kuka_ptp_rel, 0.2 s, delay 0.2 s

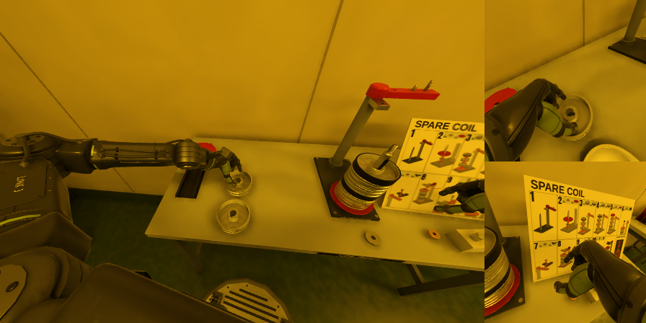R joints 64 92 -66 115 64 -46 69, 476 -422 135, 27 31 -91, 88 -47 10, 29, tips 15 16 124, 15 77 126, 6 43 74, -10 41 66, -22 40 59. L joints 84 64 -100 124 48 -44 86, 457 157 53, 0 -43 -90, -100 0 0, 37, tips 15 -11 125, 15 -82 126, 6 -44 75, -10 -40 66, -21 -39 60. Torso joints 284. Base. Head 17 45. Camera 98 23 515, 67 21 -71, 30 -95 0

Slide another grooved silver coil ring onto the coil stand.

R: GRIP(28.7)
L: PTP_REL {A1 -0.94, A2 -0.23, A3 -0.01, A4 -0.13, A5 -1.40, A6 0.06, A7 0.95}
L: GRIP(28.9)
L: SET_thumb({thumb_x 0.0, thumb_y -1.0, thumb_z 0.0})
L: SET_index({index_x 0.0, index_y 1.8, index_z 0.0})
